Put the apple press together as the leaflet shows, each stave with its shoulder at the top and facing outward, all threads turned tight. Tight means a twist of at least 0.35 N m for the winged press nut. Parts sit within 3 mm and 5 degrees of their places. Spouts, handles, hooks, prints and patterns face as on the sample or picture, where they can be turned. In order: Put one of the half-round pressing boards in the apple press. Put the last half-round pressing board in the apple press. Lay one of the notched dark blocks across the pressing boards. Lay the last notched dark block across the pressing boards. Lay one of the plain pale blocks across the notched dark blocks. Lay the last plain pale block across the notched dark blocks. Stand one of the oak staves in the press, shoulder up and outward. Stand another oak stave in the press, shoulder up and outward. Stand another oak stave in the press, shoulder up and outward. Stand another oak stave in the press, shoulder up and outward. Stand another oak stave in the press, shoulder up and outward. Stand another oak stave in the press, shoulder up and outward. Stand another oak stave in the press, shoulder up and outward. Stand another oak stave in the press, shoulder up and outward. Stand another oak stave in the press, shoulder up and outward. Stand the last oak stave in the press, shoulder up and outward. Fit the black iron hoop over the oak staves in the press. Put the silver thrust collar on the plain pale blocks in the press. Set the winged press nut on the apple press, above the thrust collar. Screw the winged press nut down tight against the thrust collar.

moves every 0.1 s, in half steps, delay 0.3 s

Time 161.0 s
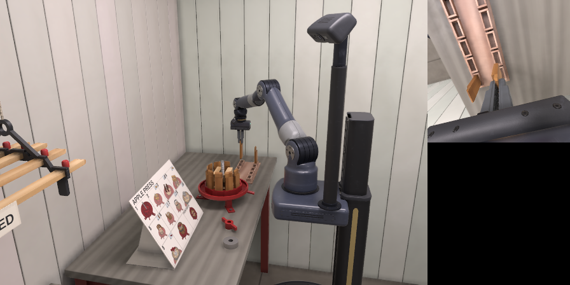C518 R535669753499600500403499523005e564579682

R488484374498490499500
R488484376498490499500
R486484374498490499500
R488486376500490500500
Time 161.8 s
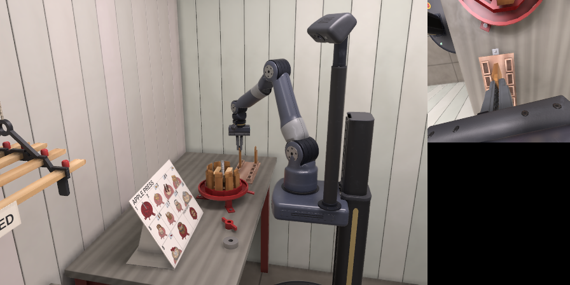C518 R530662701500600501400500509005e568552647

R486484376497490501500
R485486377500492500500
R487492391500492500500
R488500410498492499500
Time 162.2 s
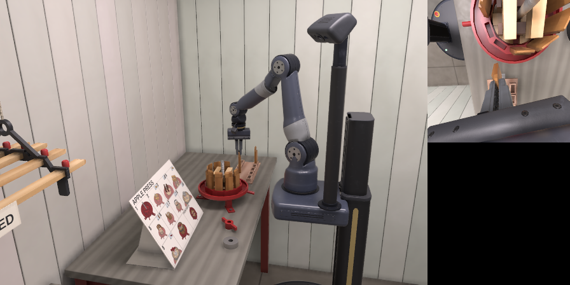C518 R527658674500600500400500501005e574546631

R491506443
R492508474
R495508490
hold
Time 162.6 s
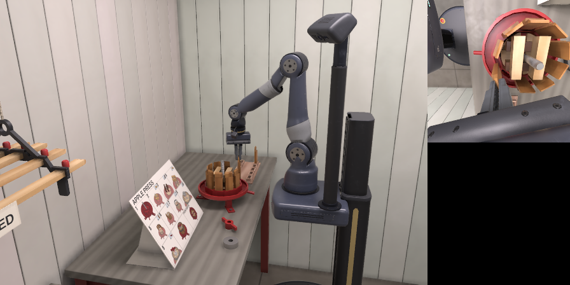C518 R525657653500600500400500495005e580544620

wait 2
R501502498
R501506498
R501510498
R501512498
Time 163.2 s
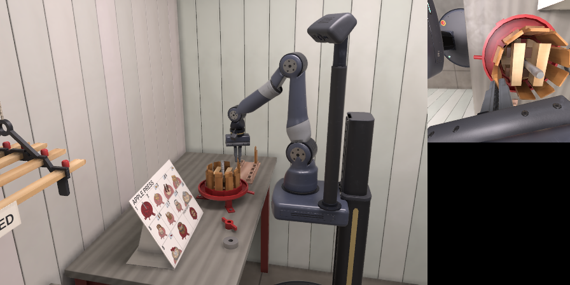C518 R525658651500600500400500495005e580544620

R498512499
R498512499
R499512497
R501510498
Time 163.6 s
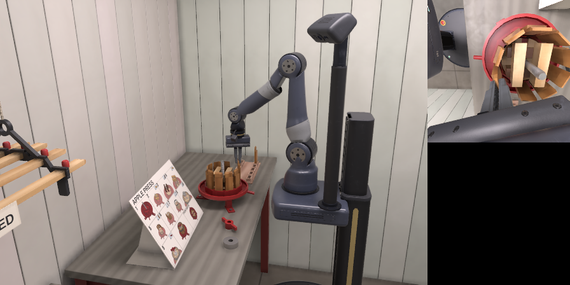C518 R525660651500600500400500495005e579544621

R501510498
R501512498
R499512497
R499512497
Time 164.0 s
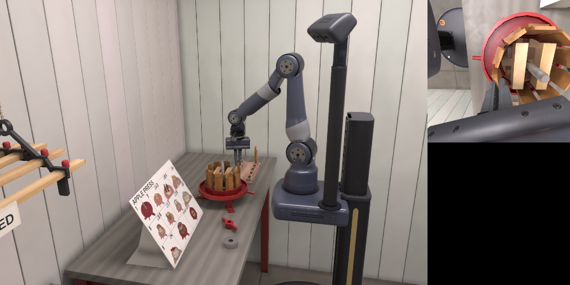C518 R525663651500600500400500495005e577544622

R499512497
R499512497
R499512497
R501512498
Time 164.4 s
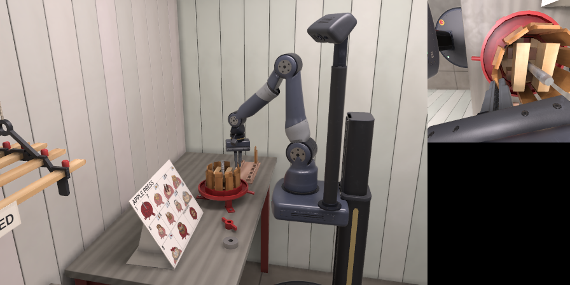C518 R525665651500600500400500495005e575545623

R501510498
R499508497
hold
hold
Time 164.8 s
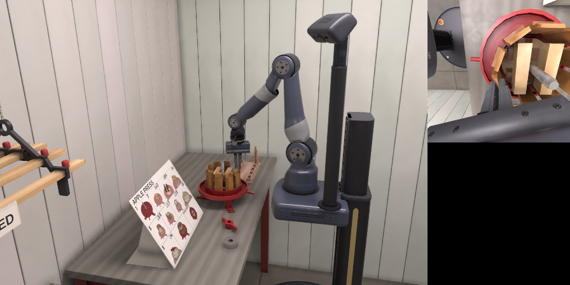C518 R525668651500600500400500495005e573545624

hold
R501500498499500502515
hold
hold
R499500497
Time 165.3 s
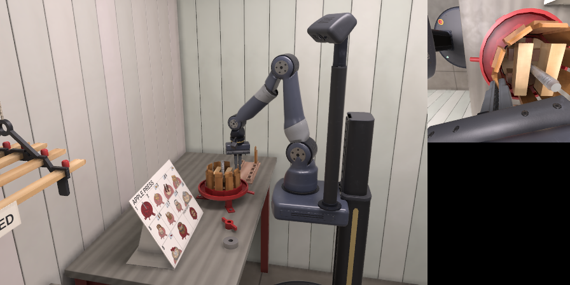C518 R525668651500600500400500495005e572545624

R499498497
R499492497
R500482500
R502470505
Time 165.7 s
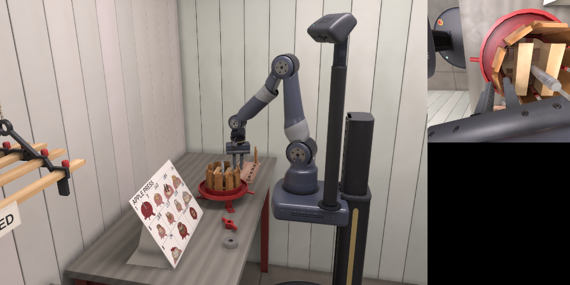C518 R525668651500600499400500495020e573545624

R506460513501502498500
R513468539501504498500
R520484567500506500500
R528502591500508500500
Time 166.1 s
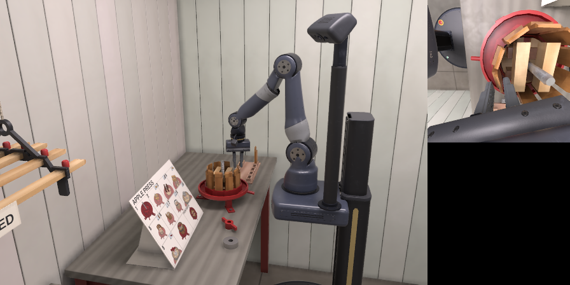C518 R525664652500600499400499495020e576545623

R533510608502508501500
R535514613503508499500
R535514615503510499500
R535514613500510500500
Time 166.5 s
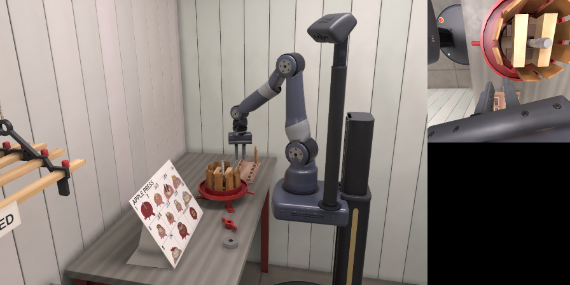C518 R529660665500600499400500500020e577545625

R537514616500510500500
R535514613503510499500
R535514615503510499500
R537516616503510499500
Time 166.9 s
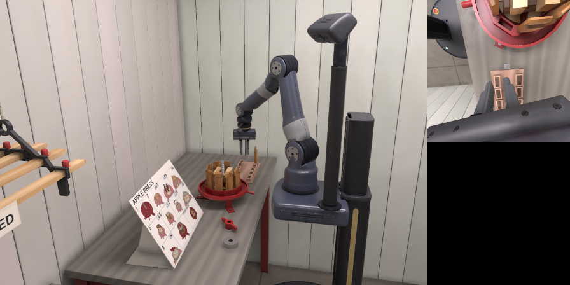C518 R536663690499600499400499507020e573548639

R537516616503510499500
R534514610502508501500
R534514612500508500500
R535514615501510498500
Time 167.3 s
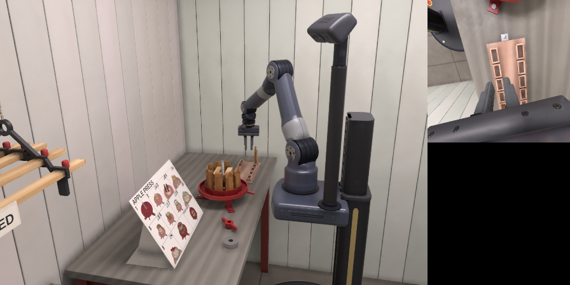C518 R544666716500600499401500514020e572555655

R534514610503510499500
R530516594502508501500
R525520577502506501500
R514518548502504501500
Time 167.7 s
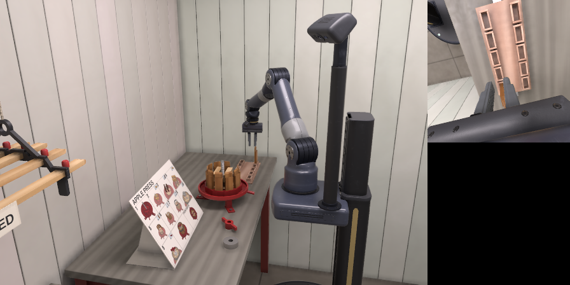C518 R551669741500600499402500521020e573566672

R506512519
R501508504
R500504500
hold
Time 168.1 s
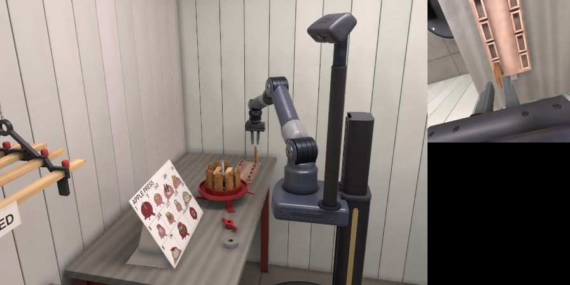C518 R557673758499600499403500526020e574576683

hold
R499508496501502498500
R501518496
R501526496
R501530498
